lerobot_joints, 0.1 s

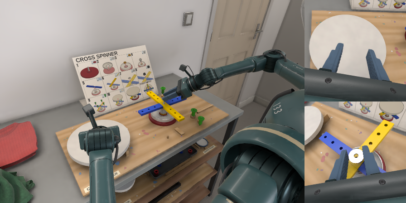R joints 94 30 -102 101 -128 33 49, 567 23 131, 58 58 -57, 71 -71 0, 29. L joints -12 72 19 119 -107 50 5, 488 380 141, 77 -25 -59, -31 -95 0, 47. Torso joints 335. Base. Camera 2 531 588, 67 -51 -54, -59 -81 3
{"right_j1.pos": 94.0, "right_j2.pos": 30.3, "right_j3.pos": -102.3, "right_j4.pos": 100.8, "right_j5.pos": -127.8, "right_j6.pos": 32.9, "right_j7.pos": 49.5, "right_grip.pos": 26, "left_j1.pos": -11.7, "left_j2.pos": 71.8, "left_j3.pos": 18.5, "left_j4.pos": 118.7, "left_j5.pos": -107.3, "left_j6.pos": 50.0, "left_j7.pos": 5.4, "left_grip.pos": 43, "t1.pos": 334.9, "forward.pos": 0.0, "left.pos": 0.0, "turn_left.pos": 0.0}

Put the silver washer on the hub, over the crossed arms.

{"right_j1.pos": 94.0, "right_j2.pos": 29.9, "right_j3.pos": -102.3, "right_j4.pos": 100.4, "right_j5.pos": -127.5, "right_j6.pos": 32.7, "right_j7.pos": 49.2, "right_grip.pos": 24, "left_j1.pos": -11.7, "left_j2.pos": 71.8, "left_j3.pos": 18.5, "left_j4.pos": 118.7, "left_j5.pos": -107.2, "left_j6.pos": 50.0, "left_j7.pos": 5.3, "left_grip.pos": 43, "t1.pos": 335.1, "forward.pos": 0.1, "left.pos": 0.1, "turn_left.pos": 0.0}
